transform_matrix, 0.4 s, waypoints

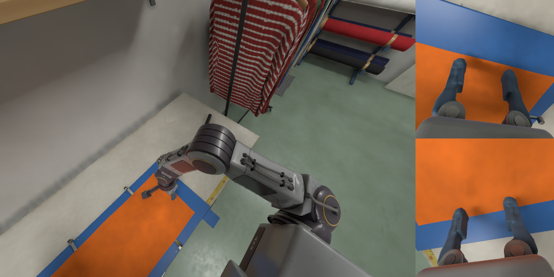R 408 -32 906, 0 26 -97, 100 0 0, 50. L 409 466 904, -1 9 -100, 100 0 -1, 50. Base. Head -52 59. Camera 202 -53 1559, 32 -40 -86, -79 -62 0
right matrix: -0.003 1.000 -0.003 0.408 0.965 0.004 0.261 -0.032 0.261 -0.002 -0.965 0.906; gripper: 0.050
left matrix: 0.000 1.000 -0.005 0.409 0.996 0.001 0.086 0.466 0.086 -0.005 -0.996 0.904; gripper: 0.050
base: 0.000 0.000 0.000
head: -0.905 1.033

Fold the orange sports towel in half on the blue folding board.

right matrix: -0.006 1.000 -0.001 0.408 0.965 0.006 0.262 -0.033 0.262 0.000 -0.965 0.901
left matrix: 0.000 1.000 -0.002 0.410 0.996 0.000 0.085 0.465 0.085 -0.002 -0.996 0.898
